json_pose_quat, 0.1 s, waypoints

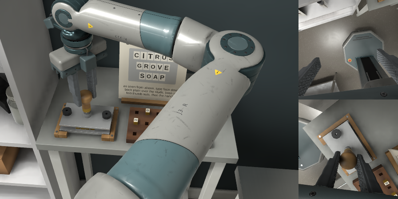R 552 -86 1011, 0 0 -100, 82 -57 0, 36. L 331 162 1233, 0 0 -100, 0 -100 0, 128. Camera 6 -332 1611, 69 9 -72, 19 -98 6
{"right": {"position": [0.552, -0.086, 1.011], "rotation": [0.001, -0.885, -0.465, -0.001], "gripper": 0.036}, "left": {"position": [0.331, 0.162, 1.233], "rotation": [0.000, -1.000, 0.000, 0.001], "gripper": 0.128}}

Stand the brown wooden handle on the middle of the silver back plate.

{"right": {"position": [0.552, -0.085, 1.008], "rotation": [0.000, -0.886, -0.464, -0.002], "gripper": 0.027}, "left": {"rotation": [0.000, -1.000, -0.002, 0.001]}}
